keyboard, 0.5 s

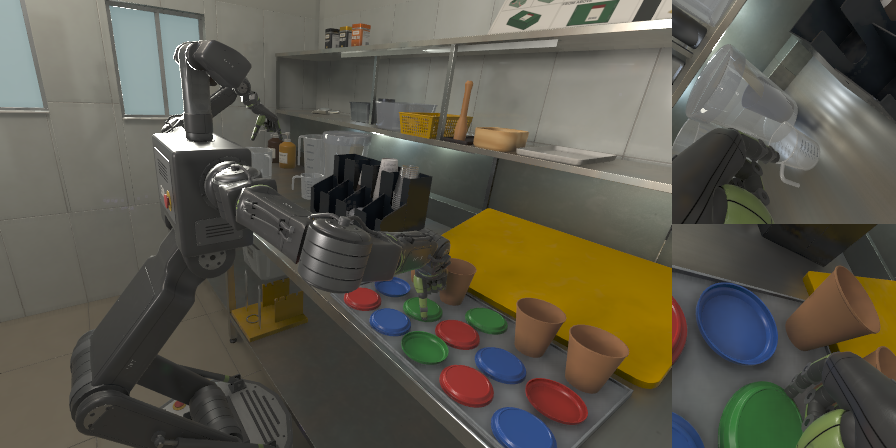R 249 487 753, 15 99 -4, 24 0 97, 52, tips 15 1 125, 14 91 125, 6 44 67, -10 41 59, -22 40 54. L -267 205 1473, -8 98 16, -88 1 -48, 72, tips 15 12 123, 15 -106 124, 6 -43 74, -10 -40 66, -21 -39 60. Base. Camera 512, 2 36 93, 100 -6 0

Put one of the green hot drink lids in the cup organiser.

R> a1 r16 w1 x15 L> x1
